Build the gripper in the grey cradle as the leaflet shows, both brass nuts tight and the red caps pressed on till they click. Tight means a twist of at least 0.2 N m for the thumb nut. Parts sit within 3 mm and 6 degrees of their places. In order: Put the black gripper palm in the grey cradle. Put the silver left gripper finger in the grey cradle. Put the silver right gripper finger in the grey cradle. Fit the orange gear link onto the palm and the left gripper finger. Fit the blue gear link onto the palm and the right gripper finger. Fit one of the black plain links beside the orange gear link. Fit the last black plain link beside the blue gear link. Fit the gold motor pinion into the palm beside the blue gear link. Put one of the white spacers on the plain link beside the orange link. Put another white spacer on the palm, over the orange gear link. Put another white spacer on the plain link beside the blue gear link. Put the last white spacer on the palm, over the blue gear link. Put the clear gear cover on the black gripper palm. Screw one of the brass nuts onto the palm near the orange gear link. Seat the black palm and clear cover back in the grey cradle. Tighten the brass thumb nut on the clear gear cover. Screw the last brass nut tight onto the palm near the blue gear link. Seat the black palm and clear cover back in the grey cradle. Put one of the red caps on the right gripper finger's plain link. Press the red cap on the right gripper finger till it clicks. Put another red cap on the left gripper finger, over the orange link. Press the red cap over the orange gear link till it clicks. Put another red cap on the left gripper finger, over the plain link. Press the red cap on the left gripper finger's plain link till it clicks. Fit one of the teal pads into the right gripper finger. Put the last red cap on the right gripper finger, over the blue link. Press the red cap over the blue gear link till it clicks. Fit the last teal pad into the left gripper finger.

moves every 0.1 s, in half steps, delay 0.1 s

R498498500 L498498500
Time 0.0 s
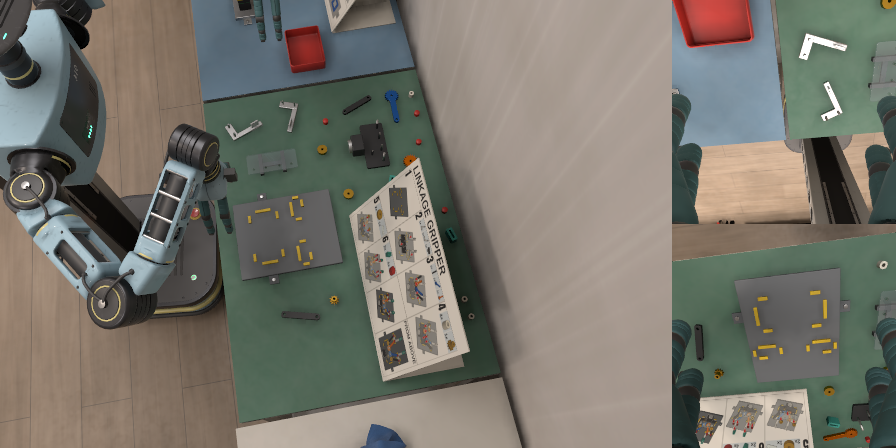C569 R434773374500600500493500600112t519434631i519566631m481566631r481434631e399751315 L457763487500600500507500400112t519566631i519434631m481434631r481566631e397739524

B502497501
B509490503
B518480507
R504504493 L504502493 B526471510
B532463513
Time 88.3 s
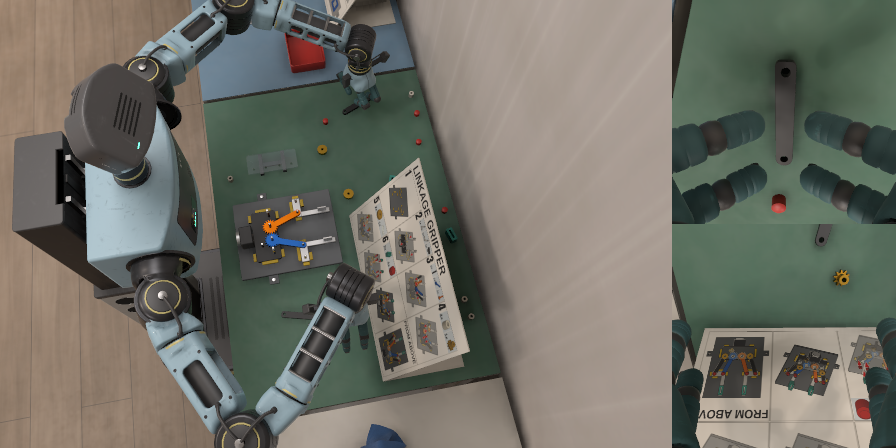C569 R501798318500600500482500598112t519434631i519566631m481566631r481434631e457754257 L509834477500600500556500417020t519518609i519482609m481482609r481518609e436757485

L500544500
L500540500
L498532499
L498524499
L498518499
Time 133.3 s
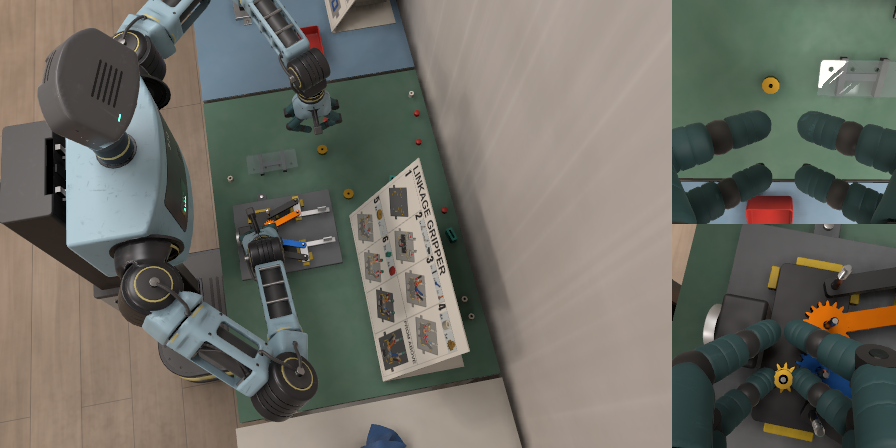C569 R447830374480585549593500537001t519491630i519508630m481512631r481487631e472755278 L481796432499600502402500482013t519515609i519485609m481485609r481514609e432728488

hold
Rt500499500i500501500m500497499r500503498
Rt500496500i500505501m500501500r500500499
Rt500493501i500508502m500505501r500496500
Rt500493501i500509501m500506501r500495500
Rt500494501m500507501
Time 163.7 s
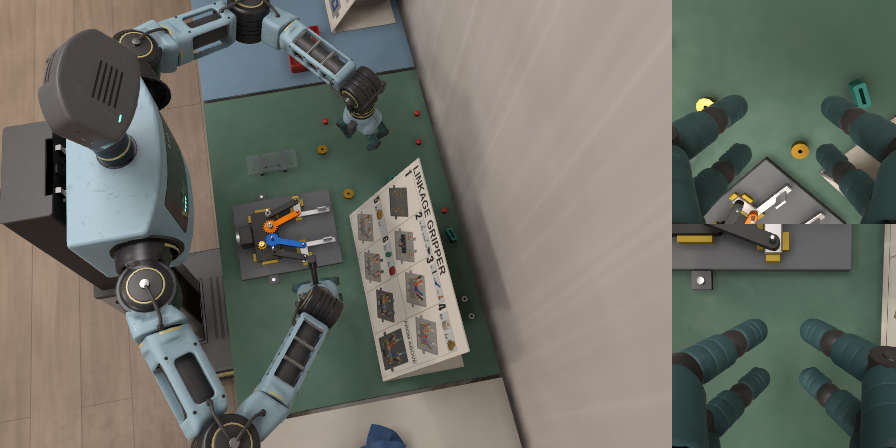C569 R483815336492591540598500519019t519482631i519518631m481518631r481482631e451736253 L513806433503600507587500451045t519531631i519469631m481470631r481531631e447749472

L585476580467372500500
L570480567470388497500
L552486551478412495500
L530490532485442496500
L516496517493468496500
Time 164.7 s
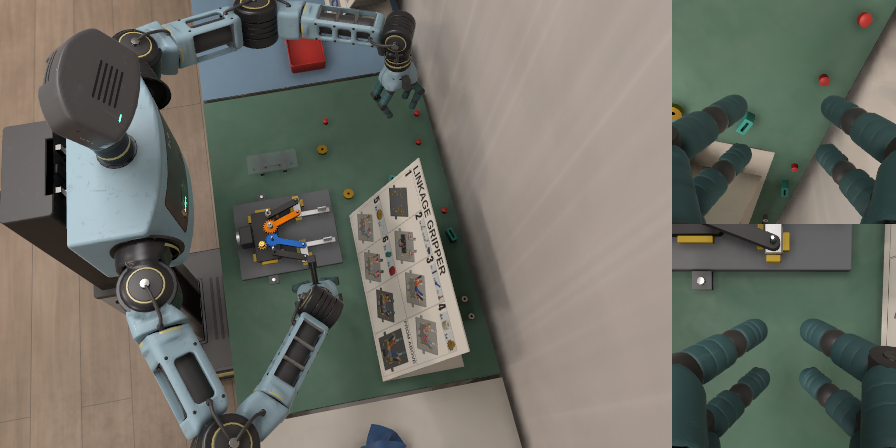C569 R483815336492591540598500519019t519482631i519518631m481518631r481482631e451736253 L532801449507599485591500542045t519531631i519469631m481470631r481531631e451747467

hold
R503488487500504498500t500494500i500506500m500506500r500494500 L484494494498502499500t500495500i500505500m500504500r500495500
R511474469498508499500 L467488483493504498500
R525446434496516499500 L438478466486510495500t500495500i500505500m500504500r500495500
R539420400496522499500m500502500 L407466449482514492500t500499500i500501500m500501500r500499500
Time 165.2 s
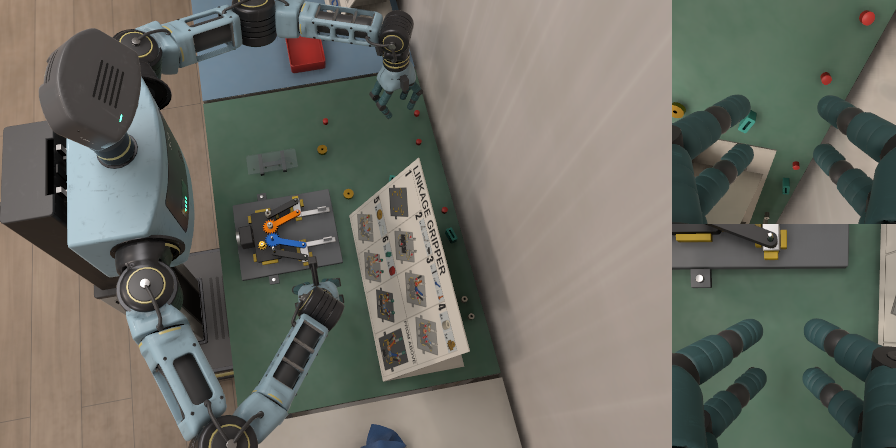C569 R483815335492592540598500518025t519479631i519520631m481521631r481480631e450736252 L531800449507598484591500542041t519528631i519471631m481471631r481529631e450748469

R554394367494528499500 L374454432477518491500t500494499i500509498m500508499r500491498
R561378347494532499500 L352446419475520492500t500498500i500502500m500503500r500498500
R561374343492532500500 L338442412471522493500t500494499i500508498m500508499r500491498
R557384354492530500500 L336442408472522495500t500501501i500498501m500499501r500502501
R544408386494526501500 L345446412470522497500
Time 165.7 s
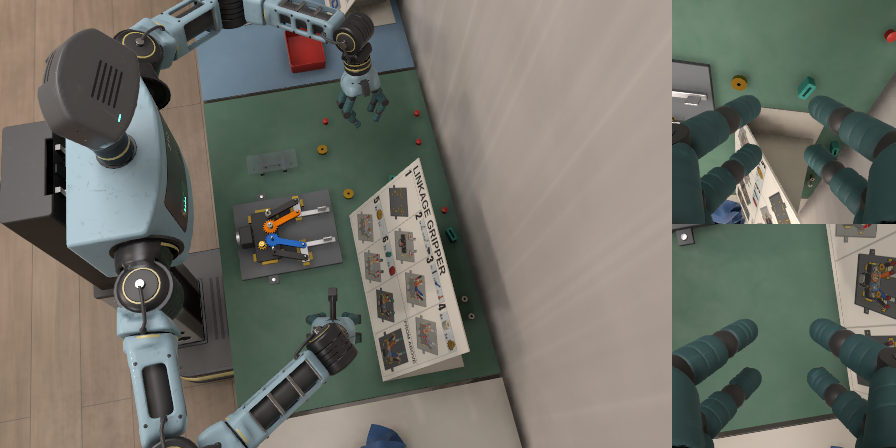C569 R494795310501593537600500499031t519476631i519524631m481524631r481476631e432732246 L508792435512594469595498532028t519522631i519478630m481478630r481522630e432750485

R532434420496518501500 L362452423473522498500r500504501
R517460453496512501500 L393464440477518499500
L422474457482514500500
L453484476488510501500
hold
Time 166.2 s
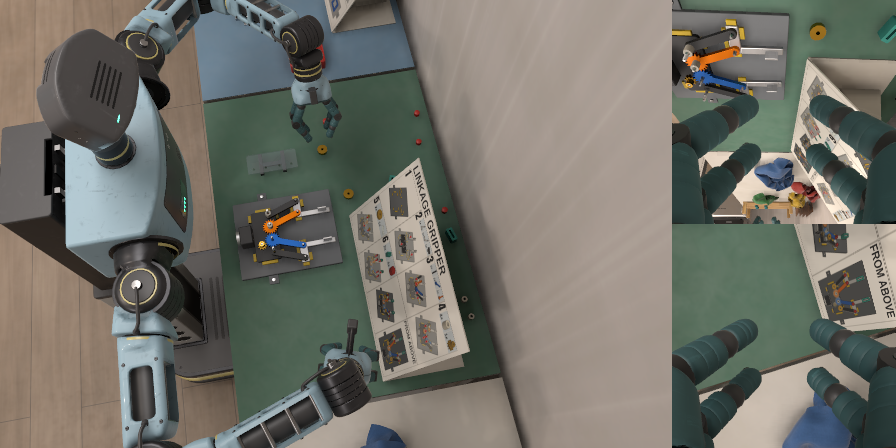C569 R501782294504594534599500487031t519476631i519524631m481524631r481476631e428731245 L483783420510588454598499521031t519523632i519476631m481476631r481524631e417747492

hold
hold
hold
hold
hold
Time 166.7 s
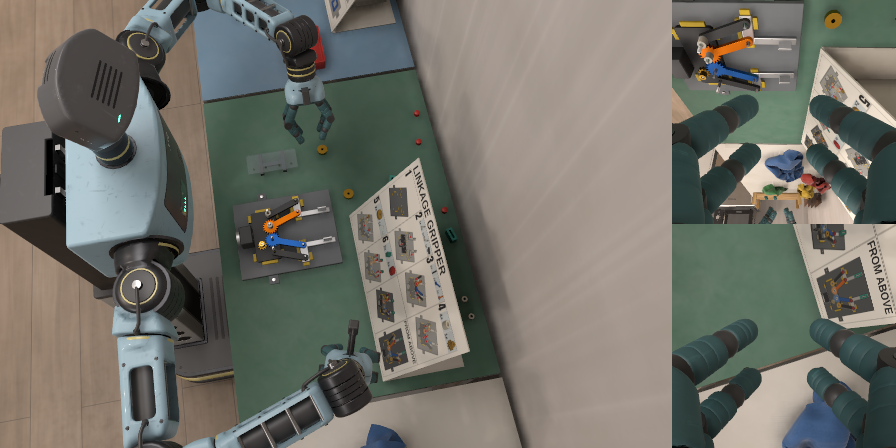C569 R501782293504594533599500487031t519476631i519524631m481524631r481476631e428731245 L480782419509587451598500518031t519523632i519476631m481476631r481524631e416747493

hold
R499498502
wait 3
B503497500
B513490500
B526481500
L509502494 B536474500
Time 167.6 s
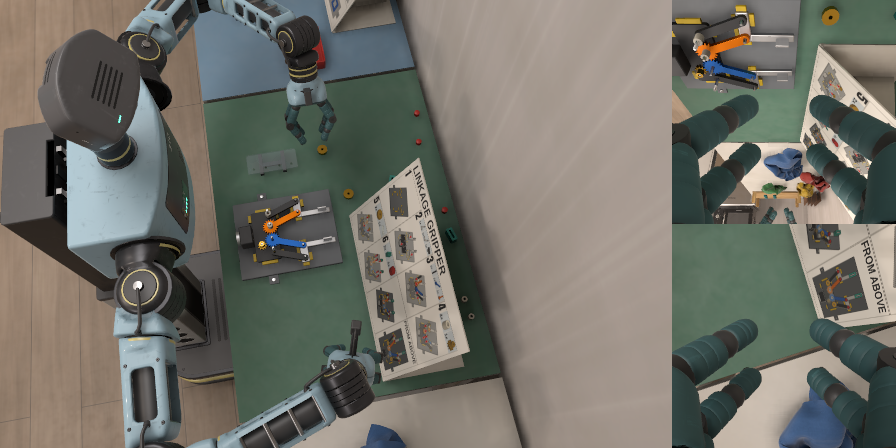C569 R502781293505594533599499487031t519476631i519524631m481524631r481476631e431731243 L481781418509586450598500518031t519523632i519476631m481476631r481524631e419747491

B540470500
R507506496 B539470500
B532476500
B521485500
R483490508
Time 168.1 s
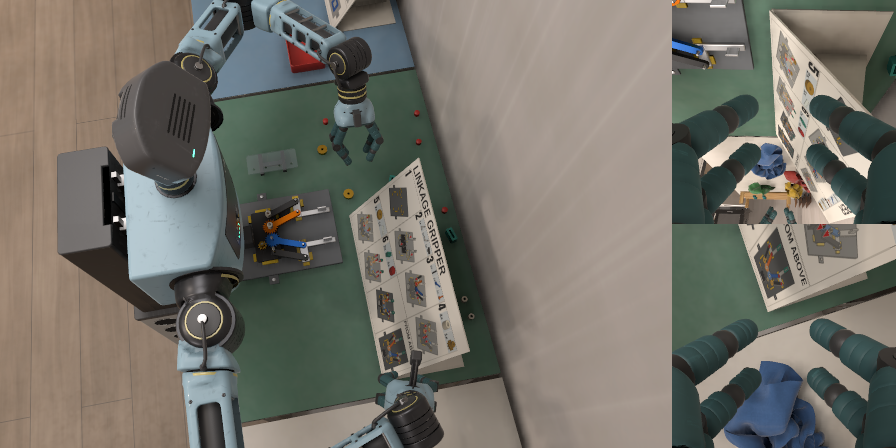C569 R528783280504594534599501487031t519476631i519524631m481524631r481476631e453731232 L507782405508587451598501518031t519523632i519476631m481476631r481524631e440747481

hold
hold
hold
hold
hold
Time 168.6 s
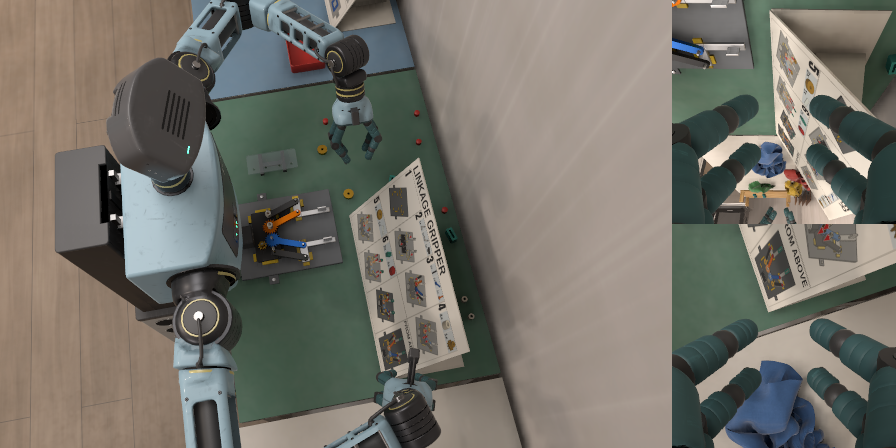C569 R527781281505594533599500487031t519476631i519524631m481524631r481476631e455731232 L506782406509587451598500518031t519523632i519476631m481476631r481524631e442747480

hold
hold
hold
hold
hold
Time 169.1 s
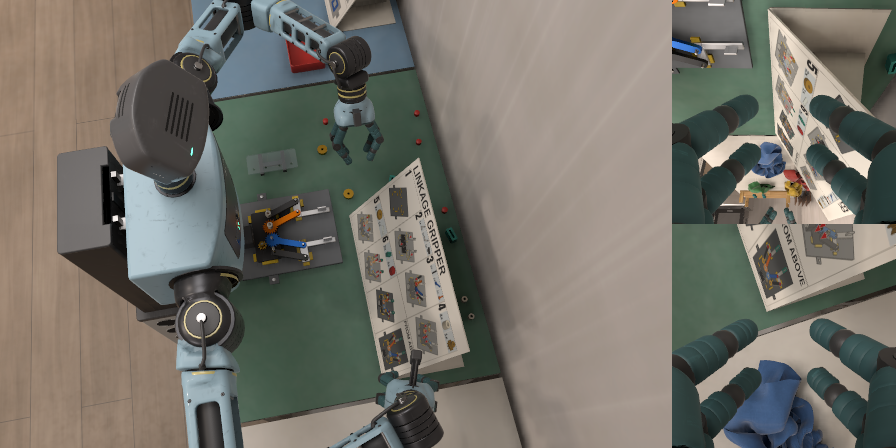C569 R527781280505594533599500487031t519476631i519524631m481524631r481476631e455731231 L506782406509587451598500518031t519523632i519476631m481476631r481524631e443747480

hold
R498504500 L498504500
R496512501e500514500 L496512501e500514500
R496526501e502530500 L496528501e500530500
R498542500e502544500 L498544500e502544500
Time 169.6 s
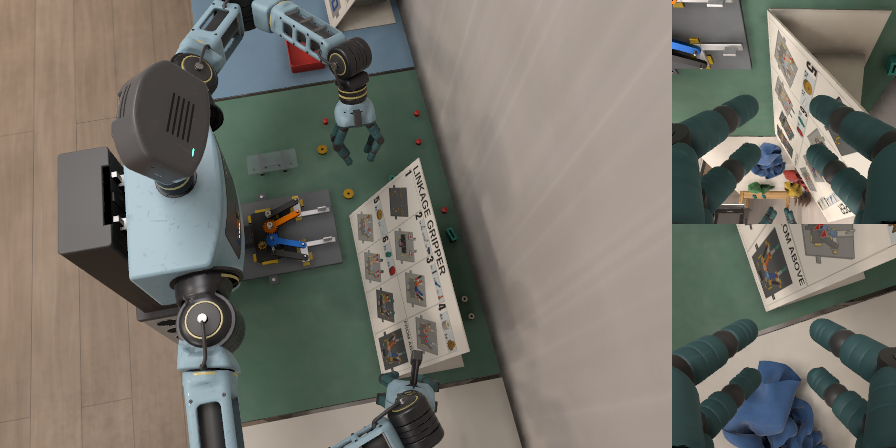C569 R528783280505594533599500487031t519476631i519524631m481524631r481476631e455731232 L507783406509587451598500518031t519523632i519476631m481476631r481524631e443747480

R498556500e502552500 L498558500e500554500
R498568500e502556500 L498566500e500560500
R498566500e502560500 L498566500e500562500
R498564500e502562500 L496564501e500562500
R498558500e502562500 L496560501e500562500
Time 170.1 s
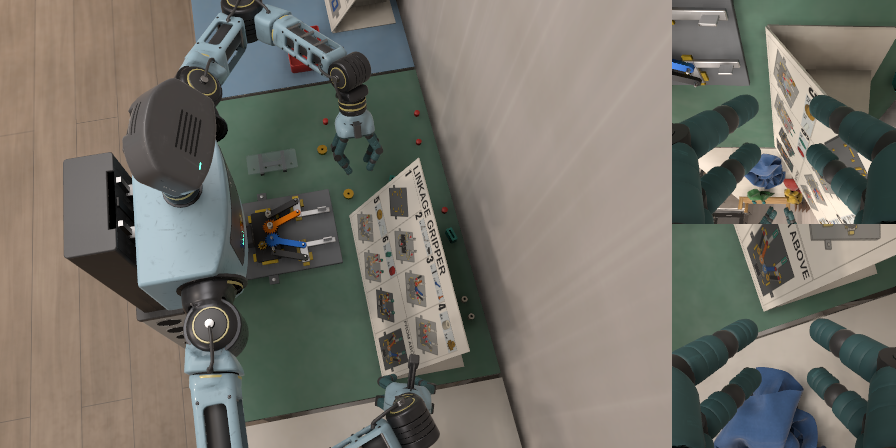C569 R528793280504594533599500487031t519476631i519524631m481524631r481476631e455741232 L507794405509587451598500518031t519523632i519476631m481476631r481524631e442758480

R498560500e502562500 L498562500e500562500
R498560500e502560500 L498560500e502562500
R498558500e502560500 L498558500e502562500
R498558500e502562500 L498558500e502562500
R496560501e502562500 L498560500e500562500
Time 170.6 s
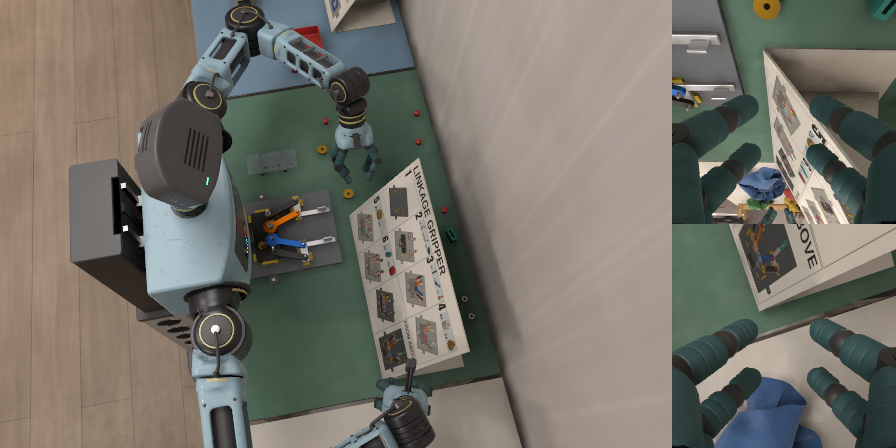C569 R528807280504594533599500487031t519476631i519524631m481524631r481476631e455753232 L507807406509587451598500518031t519523632i519476631m481476631r481524631e442770480

R496558501e502560500 L498558500e500560500
R498556500e502558500 L498558500e500558500
R498552500e502556500 L498554500e502558500
R498546500e502558500 L498546500e502556500
R498532500e502546500 L498532500e502544500
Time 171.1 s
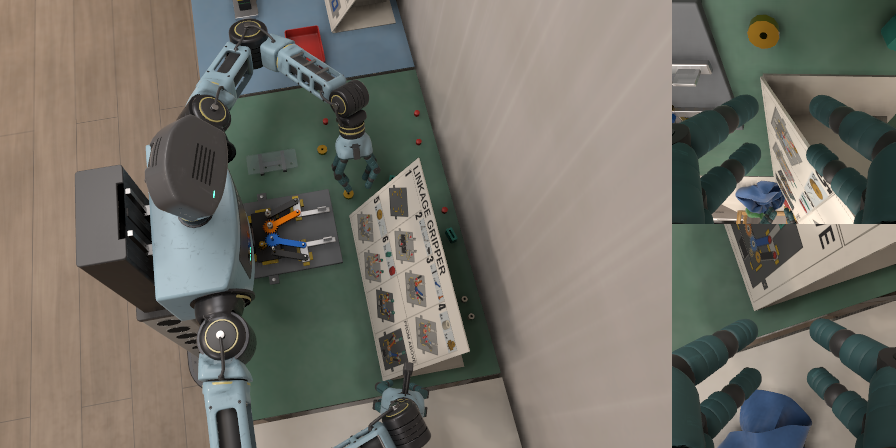C569 R528818280504594533599500487031t519476631i519524631m481524631r481476631e455765231 L507819406509587451598500518031t519523632i519476631m481476631r481524631e442781480

Le504526499
R498508500
hold
hold
hold
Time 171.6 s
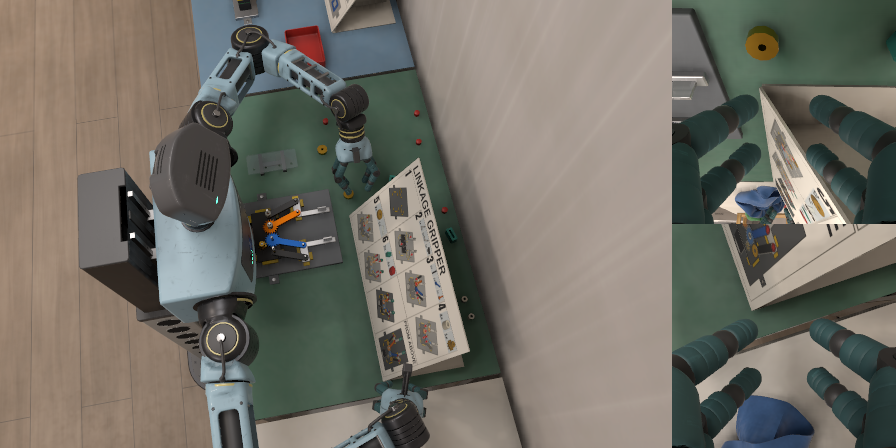C569 R528821280505594533599500487031t519476631i519524631m481524631r481476631e455771232 L507821405509587451598500518031t519523632i519476631m481476631r481524631e443787480

R495514505516502506500 L499516496496500499500
R492528510530502515500 L498530490491500498500
R491538515540504519500 L498538484489500497500
R492538516539504517500 L499538480489500497500
R490534519532504515500 L501534477489500498500
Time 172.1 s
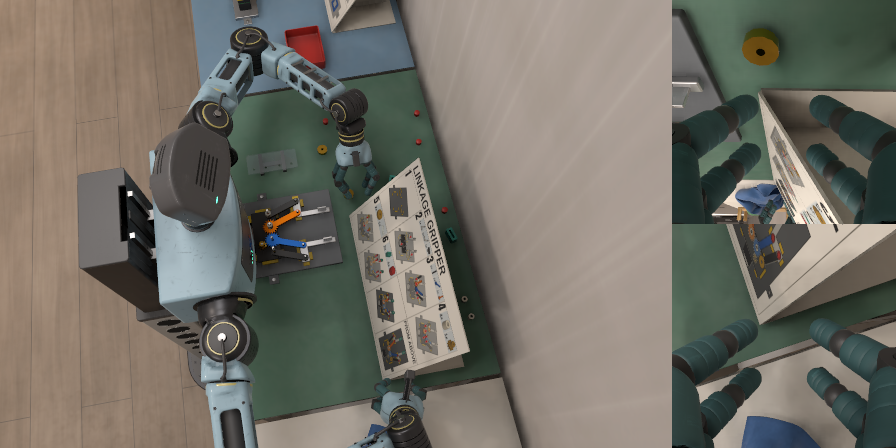C569 R527826282498588547599510486031t519476631i519524631m481524631r481476631e455771232 L507826404509584447598500518031t519523632i519476631m481476631r481524631e442788480

R491528523523504511500 L500528475
R491522529514502507500 L503522470496500499500
R490518535 L504518466
R490514535 L504514466
R491510531502500500500 L501510471500500498500
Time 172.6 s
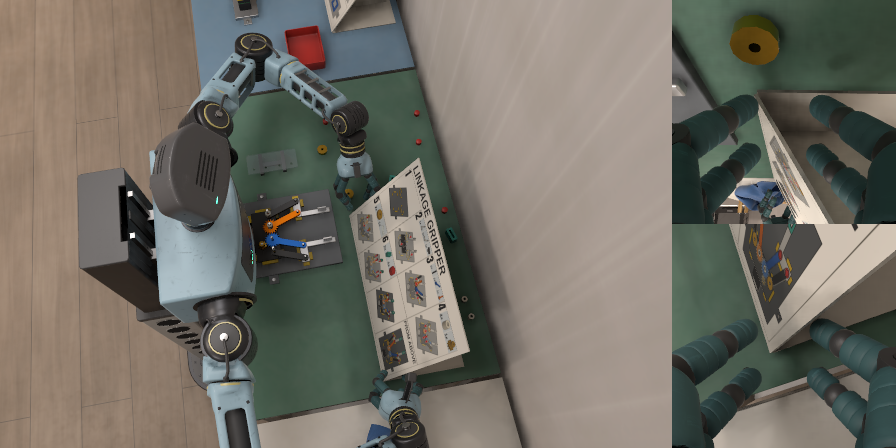C569 R525831288493581558597518486031t519476631i519524631m481524631r481476631e457772232 L508831398510582444598501517031t519523632i519476631m481476631r481524631e443792478

R486504520 L495506479
R480502511 L485502487
R478500503 L480500493
R477498499 L481500497
R479498499 L484500500
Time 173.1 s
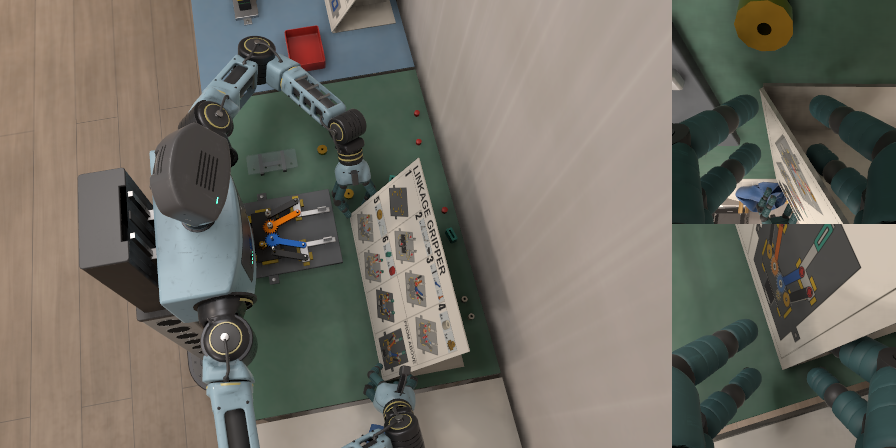C569 R522832291494581559598517486031t519476631i519524631m481524631r481476631e456772232 L506832394510582444598500517031t519523632i519476631m481476631r481524631e445793477

R482498500500502500500 L486500503
R484500504 L489498505500502500500
R485500506 L489498507
L493500506500502500500
R493498504
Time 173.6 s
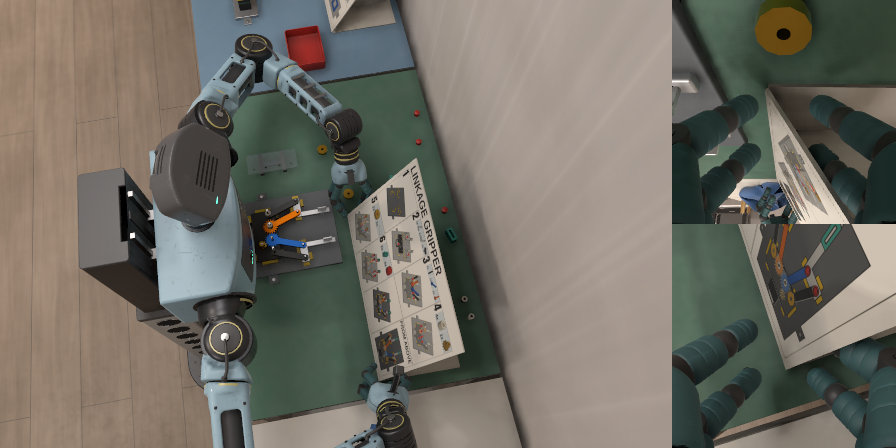C569 R520832291494581559597517485032t519476631i519524631m481524631r481476631e453772231 L504832394510582444599500517031t519523632i519476631m481476631r481524631e443793478

hold
hold
R486498503 L488498503
R474498504i500500499 L479498505
R468498506 L473498507
R466498506 L471498507
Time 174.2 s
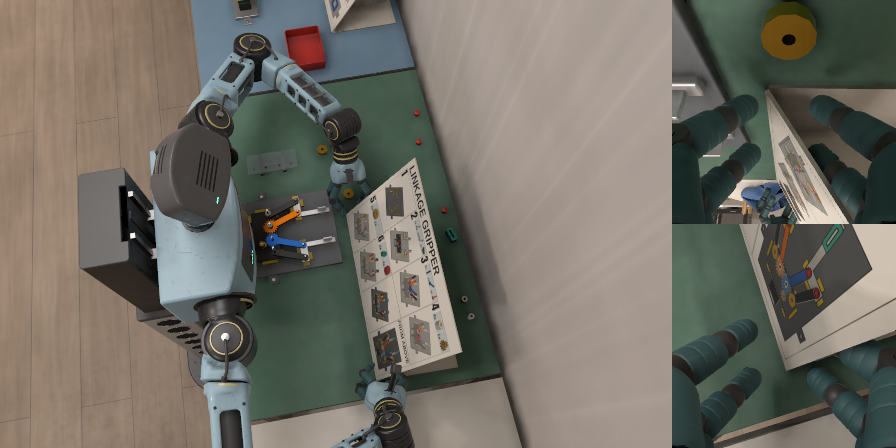C569 R518832292494581559597518485032t519476631i519524631m481524631r481476631e451772231 L503832395510582444599500517031t519523632i519476631m481476631r481524631e441792478

R470498505 L477500506
R476500504i500499500 L481500505
R482500502 L486500503
R486500501 L488500503
hold
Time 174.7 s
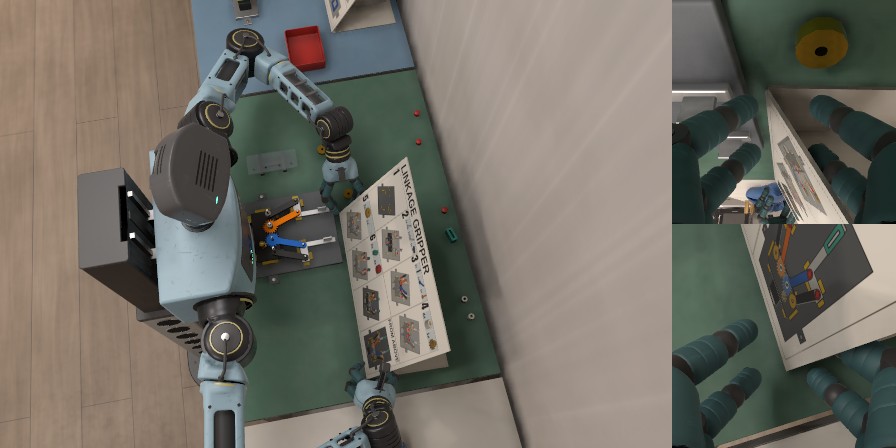C569 R512832292495581559597517485032t519476631i519524631m481524631r481476631e446771231 L499832396510582444599500517031t519523632i519476631m481476631r481524631e438790480

hold
R504498499i500499501 L503498505
R511498495 L509498512
R514496488 L509496518
R512494483i500501500 L504494524
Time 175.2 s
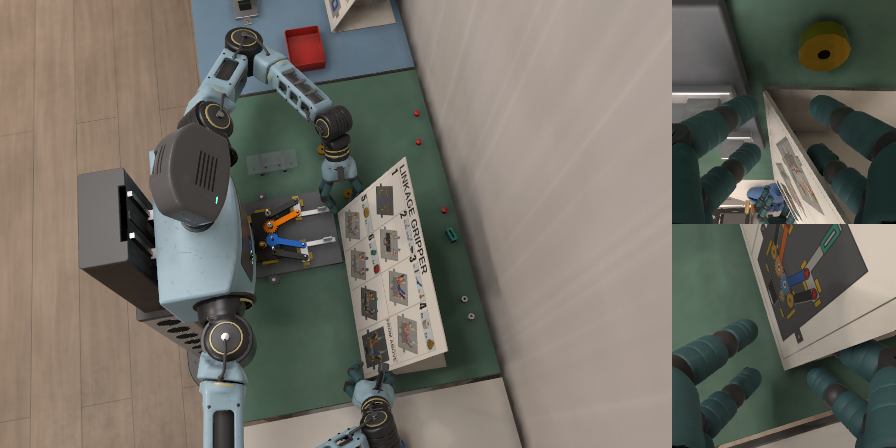C569 R512832292494581559597518485031t519476631i519524631m481524631r481476631e446771231 L498832397510582444599500516031t519523632i519476631m481476631r481524631e437790480

R508490475i500501500 L499490529
R506484468 L494484534
R507478459 L492480541
R508476457 L490476544
R506480468 L492482535
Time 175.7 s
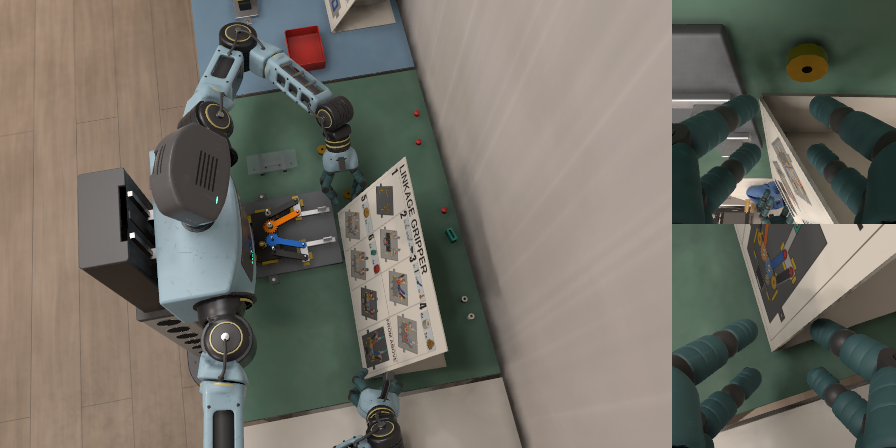C569 R514830288494581559597518485032t519476631i519524631m481524631r481476631e446771231 L499830402510582444599500516031t519523632i519476631m481476631r481524631e434786482

R502488481
R500494492
hold
hold
L498498500
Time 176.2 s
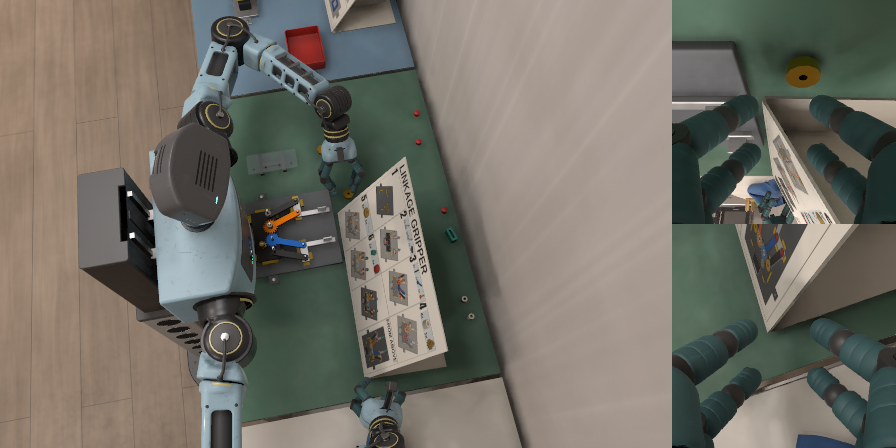C569 R516827283494581559597518485032t519476631i519524631m481524631r481476631e446771231 L498828407510582444599500517031t519523632i519476631m481476631r481524631e431783483

R506498501500502498500t500505500i500495500m500495500r500505500
R543496498502508491500t500506498i500490497m500491498r500509498
R585492494504514485500t500504500i500495500m500496500r500504500
R616492496509518479500t500507498i500489497m500491497r500510497
R629492504511520477500t500513496i500482493m500482493r500519493
R631494515513522476500t500499501i500502501m500502501r500498501
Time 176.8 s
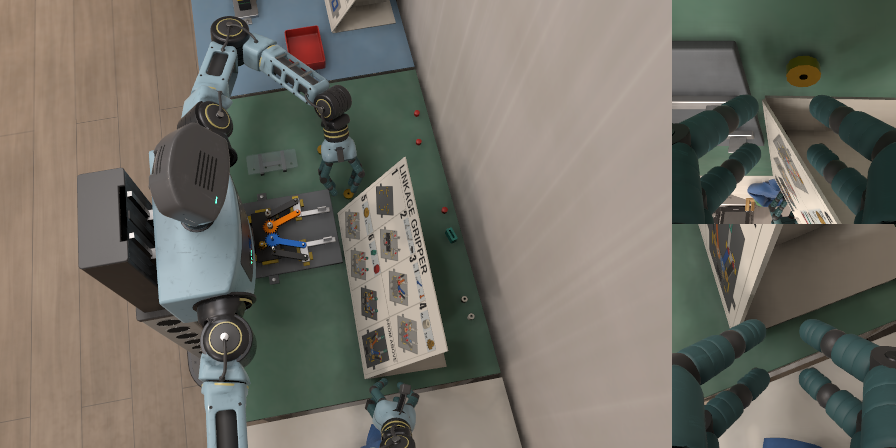C569 R526826282502579561597512480018t519482631i519517630m481517630r481483630e451771231 L498827407510582444599500517031t519523632i519476631m481476631r481524631e431783483

R630496526518522479500t500494502
R626500545522520480500
R623504565524518482500
R613506582524516482500
R598506589523514484500
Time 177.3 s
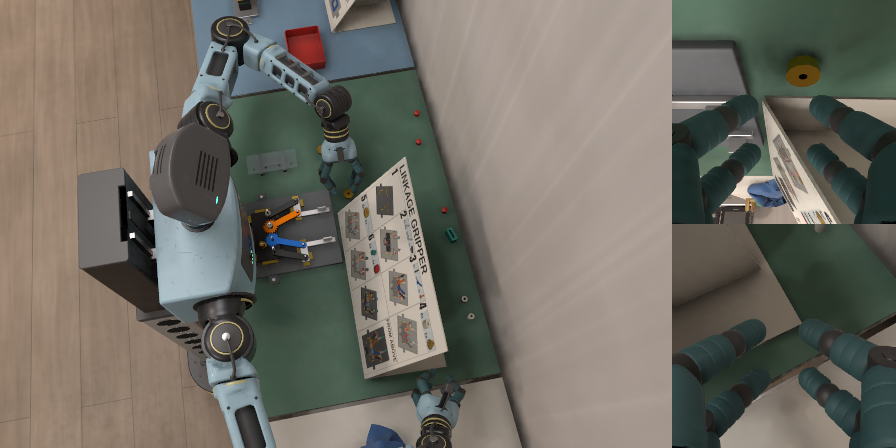C569 R552826288520570569595503469020t519481631i519518631m481518631r481482631e468772235 L498827407510582444599500517031t519523632i519476631m481476631r481524631e430783483

R580504592519512487500i500501500e568510535
R563502590516510490500e560508535
R550498589512508491500e551508533
R540496589511508493500e549510533
R532496591509506494500e547506534
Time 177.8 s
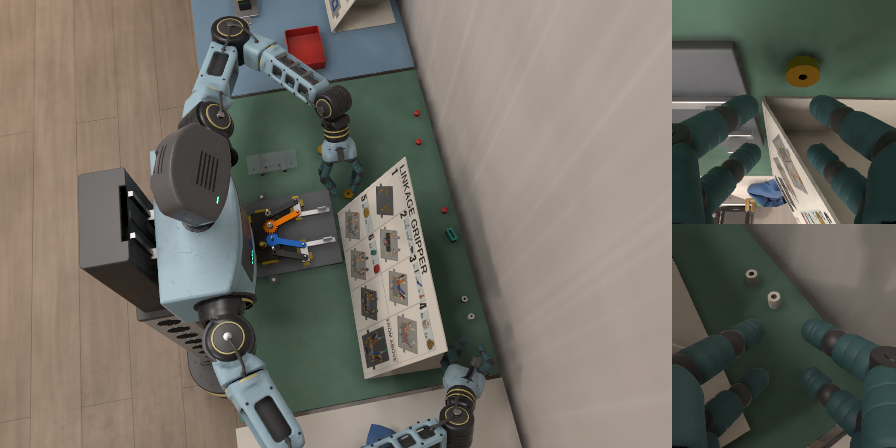C569 R569827306530558575593501463022t519481631i519519631m481519631r481481631e482775242 L498827407510582444599500517031t519523632i519476631m481476631r481524631e430783483

R525494593509504496500
R515492593507504496500
R505490589
R500492566
hold
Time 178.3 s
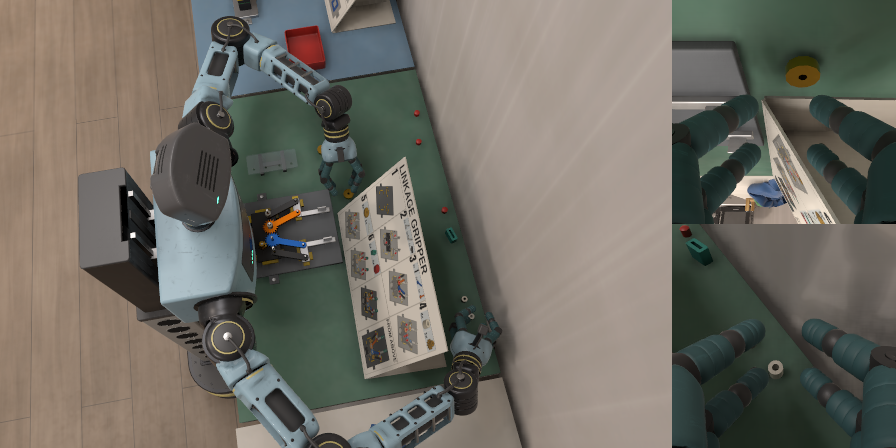C569 R574826324534554577592500460022t519481631i519519631m481519631r481481631e489775248 L498827407510582444599500516031t519523632i519476631m481476631r481524631e430783483

R496498515
hold
hold
hold
R498506500
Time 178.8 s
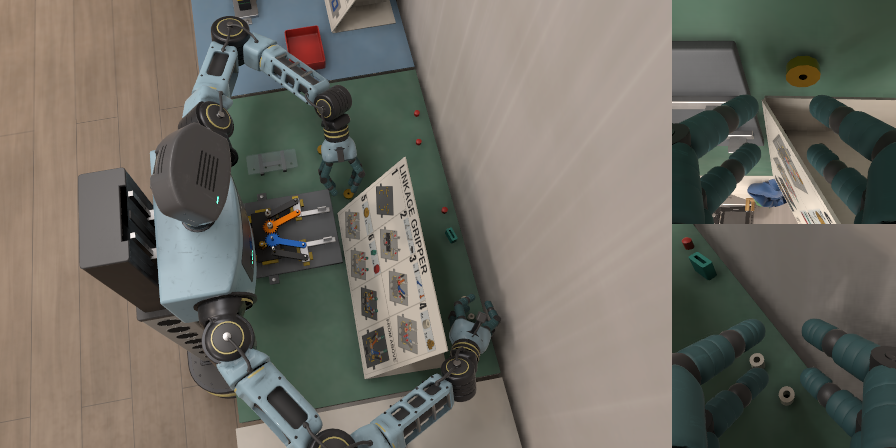C569 R574825329534553577591500460022t519481631i519519631m481519631r481481631e491775249 L498827407510582444599500516031t519523632i519476631m481476631r481524631e430783483

R500516498
R500530498
R501538496
R500540498
R498536499
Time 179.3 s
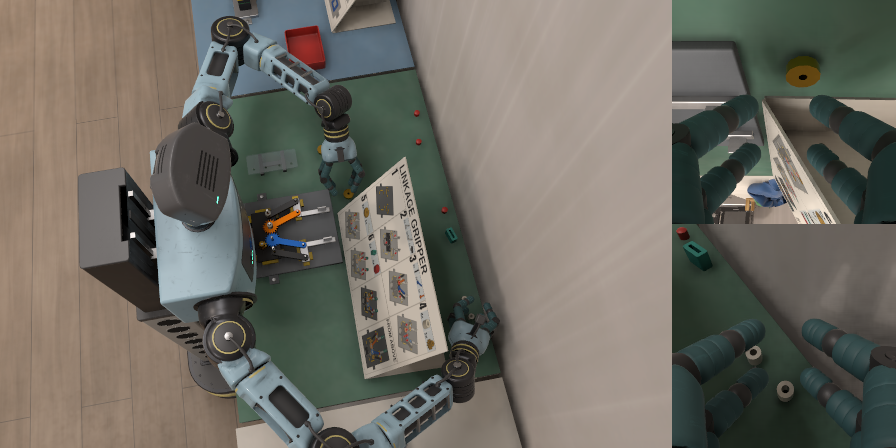C569 R574830328534553578592500460022t519481631i519519631m481519631r481481631e491777250 L498827407510582444599500517031t519523632i519476631m481476631r481524631e430783483

R498530499
R498524500
R498516500
R498512500
hold
